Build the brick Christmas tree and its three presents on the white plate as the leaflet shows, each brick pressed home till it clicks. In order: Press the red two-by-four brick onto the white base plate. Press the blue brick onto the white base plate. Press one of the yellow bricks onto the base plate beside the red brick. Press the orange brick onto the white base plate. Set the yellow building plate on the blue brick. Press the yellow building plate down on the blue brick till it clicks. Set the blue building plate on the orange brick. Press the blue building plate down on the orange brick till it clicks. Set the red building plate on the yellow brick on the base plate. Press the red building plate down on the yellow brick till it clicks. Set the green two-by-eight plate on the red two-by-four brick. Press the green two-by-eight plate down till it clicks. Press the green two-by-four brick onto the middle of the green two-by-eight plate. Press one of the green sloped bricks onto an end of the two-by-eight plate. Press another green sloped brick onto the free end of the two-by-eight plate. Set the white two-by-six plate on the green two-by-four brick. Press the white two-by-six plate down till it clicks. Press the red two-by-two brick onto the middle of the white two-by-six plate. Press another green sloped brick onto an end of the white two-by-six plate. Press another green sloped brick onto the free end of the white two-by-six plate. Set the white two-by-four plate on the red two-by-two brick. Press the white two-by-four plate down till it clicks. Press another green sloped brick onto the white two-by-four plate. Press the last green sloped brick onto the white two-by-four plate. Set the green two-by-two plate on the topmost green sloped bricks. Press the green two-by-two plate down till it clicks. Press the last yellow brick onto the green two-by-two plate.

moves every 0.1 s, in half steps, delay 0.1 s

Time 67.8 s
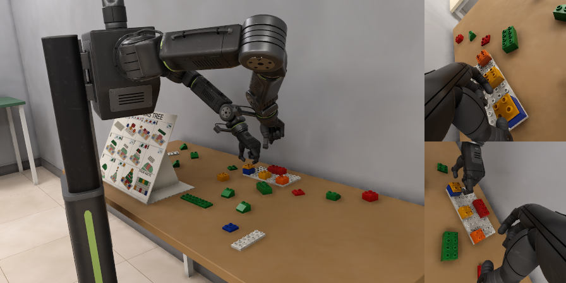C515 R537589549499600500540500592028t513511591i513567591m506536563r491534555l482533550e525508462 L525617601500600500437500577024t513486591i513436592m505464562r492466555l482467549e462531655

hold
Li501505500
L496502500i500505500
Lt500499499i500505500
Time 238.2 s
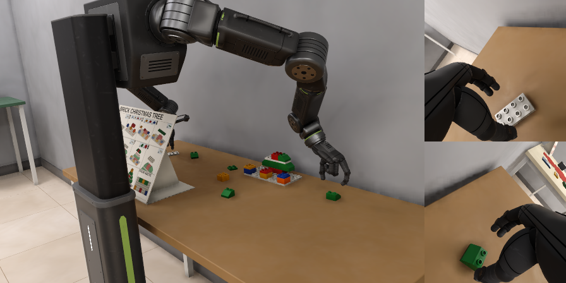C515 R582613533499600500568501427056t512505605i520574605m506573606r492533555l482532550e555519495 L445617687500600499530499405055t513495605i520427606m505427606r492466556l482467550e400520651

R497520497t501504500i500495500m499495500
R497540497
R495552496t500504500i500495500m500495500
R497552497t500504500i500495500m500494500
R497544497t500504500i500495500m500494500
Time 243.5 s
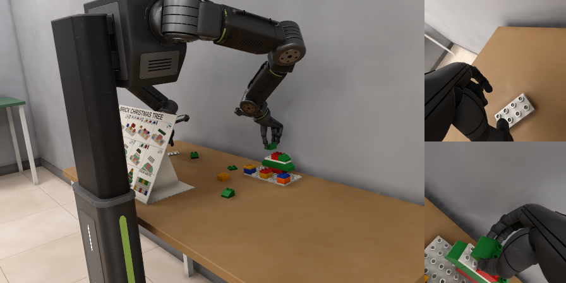C515 R546603603501600499576500564026t512517604i520556605m506556606r491536547l482535543e549512532 L445617687500600499530499405028t513488591i513432591m505463562r492466556l482467551e400520651

R499500497502500501500
hold
R499500497
R497506497500502500500
R495514496
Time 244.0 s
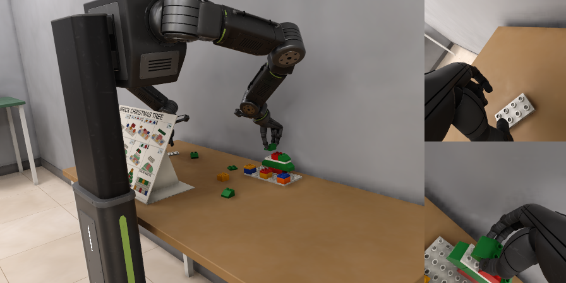C515 R546603603501600500576499564026t512517604i520556605m506556606r491536547l482535543e549512532 L445618687500600499530499405028t513488591i513432591m505463562r492466556l482467551e400520651

R496520494497502501500
R498524493
R500524494
R502520494500502500500t503526492m499486494
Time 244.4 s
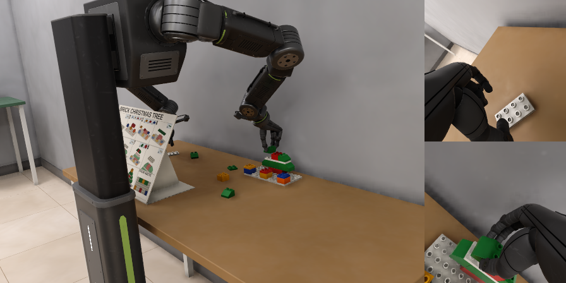C515 R545606603500600499577500564026t512517604i520556605m506556606r491536547l482535543e548515532 L445618687500600499530499405028t513488591i513432591m505463562r492466556l482467551e400520651

R503514497
R504510499
R504508501
R504506501
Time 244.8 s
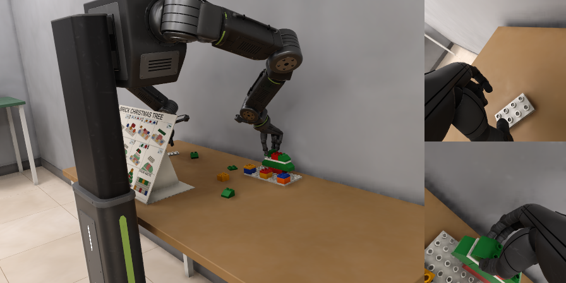C515 R546609603500600499578500563026t512517604i520556605m506556606r491536547l482535543e547517533 L445617687500600499530499405028t513488591i513432591m505463562r492466556l482467551e400520651

R502506501
R501506498
R499504497
hold
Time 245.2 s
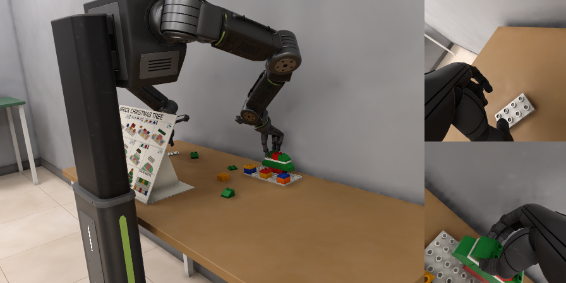C515 R546610603500600499578500563026t512517604i520556605m505556606r491536547l482535543e547517533 L445617687500600499530499405028t513488591i513432591m505463562r492466556l482467551e400520651

Rt504527492
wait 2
R499506497t505533488i498484495m499483493
R499510497t505534486i498483494m499482492
R499512497t505535486
R499516497
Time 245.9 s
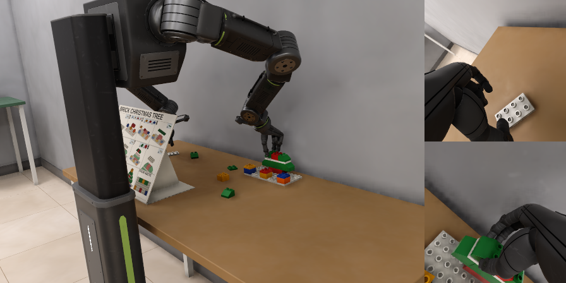C515 R546610603500600499578500563025t512517604i521555605m506555606r491536547l482535543e547518533 L445617687500600499530499405028t513488591i513432591m505463562r492466556l482467551e400520651

R499518497
R499516497
R499516497
hold
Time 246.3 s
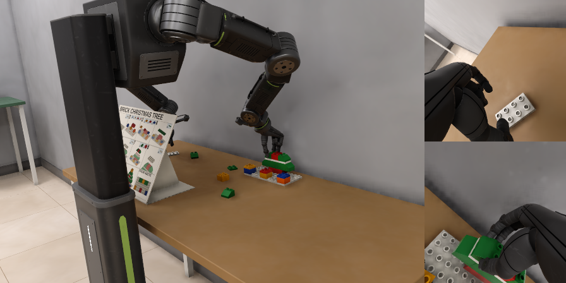C515 R547611603501600499578500563025t512517604i521555605m506555605r491536547l482535543e546519533 L444617687500600499530499405028t513488591i513432591m505463562r492466556l482467551e400520651

hold
Rt504535486
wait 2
R497510497t502519496i498492498m499491497 L501520498502500501500
R497506497t501500500i500500501m500500501 L501540498
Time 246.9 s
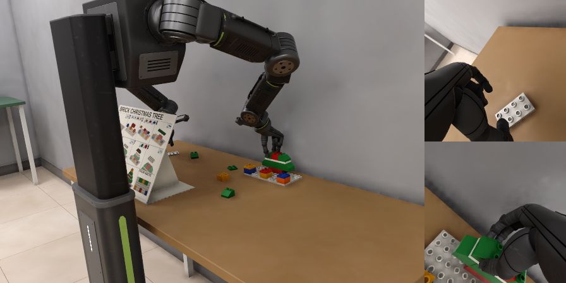C515 R547611603500600499578500563026t512517604i521555605m506555605r491536547l482535543e546519533 L444618687500600499530499405028t513488591i513432591m505463562r492466556l482467551e400520651

R497500497t500499500i500501500m500501500 L501552498
R497496497t500499500i501501500m500501500 L501552498
R497484495t500499500i500502499m500502499 L499542497
R498476495t500498500i500503500m500502500 L497532497
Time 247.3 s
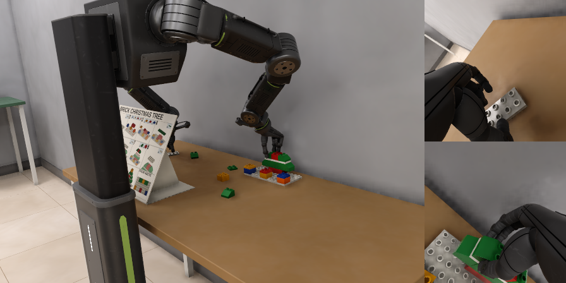C515 R546611603500600499578500563031t512514604i521557605m506557606r491536547l482535543e547518533 L445626687500600499530500405028t513488591i513432591m505463562r492466556l482467551e404526649

R499464496t501494500i500508500m500509500r500500502l500500502 L497522497
R500450494500498500500t501491500i500513500m500514500r500499503l500499503 L499518497
R500426481500486500500t500492500i499513500m500514500r500498506l500498505
R498402461500472500500t500495500i499509500r500499503l500499503
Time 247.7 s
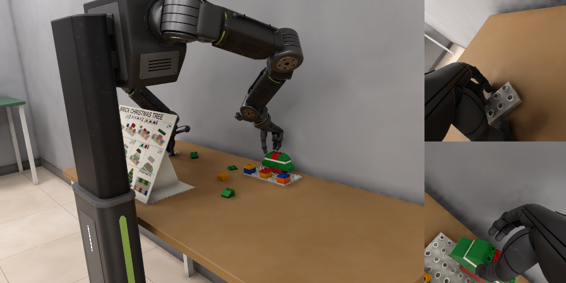C515 R546604602500600499577500564051t513507604i521569605m506570606r492535550l482534546e549514531 L444629687500600500530500405028t513488591i513433591m505463562r492466556l482467551e405528648

R508382433500462500500t500498500e557400412
R519370412499462502500r500500502l501500501e557386388
R539364403499476502500e548396366
R552366408499496502500l500500501e533412365
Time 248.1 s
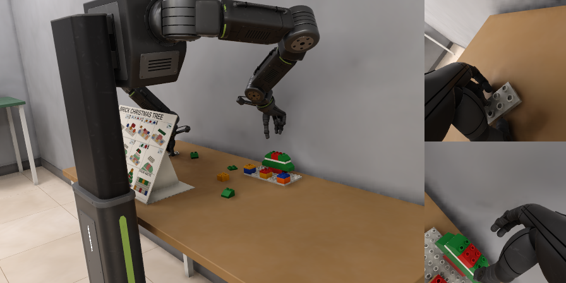C515 R549585591501600500564500577057t513504604i520573605m506574606r492534553l482533548e558499515 L444629687500600500530500405028t513488590i513432591m505463562r492466556l482467551e405528648

R559382427499508502500r500500502l500500501e516428389 Li500500501
R553408448499510502500l500500501e507442418
R537442470499508502500l500500501e501460454 Lt501501500e508502501
R520470484r500500501l500500501
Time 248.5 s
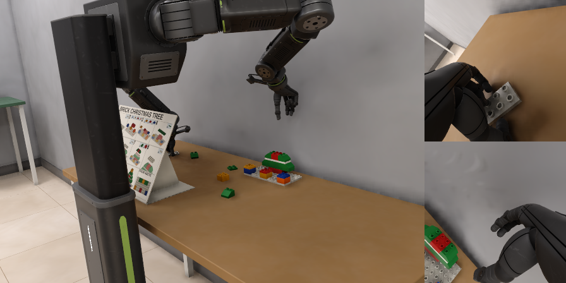C515 R557569582500600500566500575057t513504604i520573605m506574606r492534555l482533549e560489500 L445629687500600500530500405028t513488590i513432591m505463562r492466556l482467551e405528648

R509486492
Rl501500501
L501506496500500500500t501501500
hold
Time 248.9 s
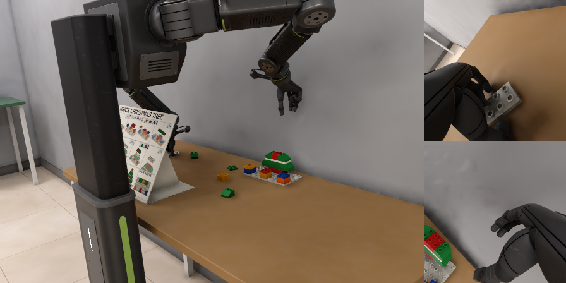C515 R558568581500600500567500574057t513504604i520573605m506574606r492534556l482533550e560488499 L445629687500600500530500405028t513488590i513433591m505463562r492466556l482467551e406528648

Lt501498500i500503501
Lt501496500i500505500
L501508498
L499508497t501496500i501505500
Li500504501
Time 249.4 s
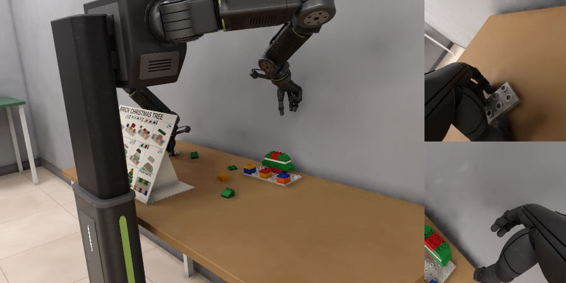C515 R558568581500600500567500574057t513504604i520573605m506574606r492534556l482533550e560487499 L445629687500600500530500405023t512486590i514437591m505463562r492466556l482467551e406528648

Li500504501
Lt501497501i500504501
Lt500497501i500504501
L499506496i500504501
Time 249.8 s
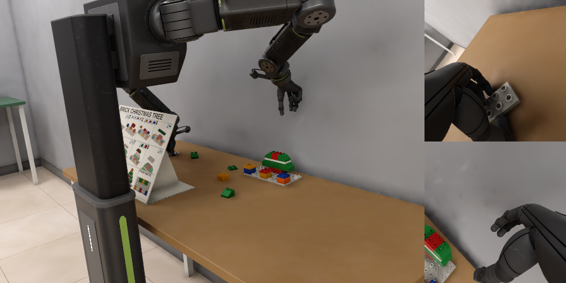C515 R558568581500600500567500574057t513504604i520573605m506574606r492534556l482533550e560488499 L445629687500600500531500405019t513483590i514441591m505463562r492466556l482467551e406528648

Lt500499500i500501500
Lt501495499i501505499m500500498r500500498l501500498
Lt501490498i502509497m500500497
Lt501489497i502511496r500500497
Lt501489497i502512496m500500497l501500498
L499504497t501489497r500500498
L499496497m500500497r500500498l500500498
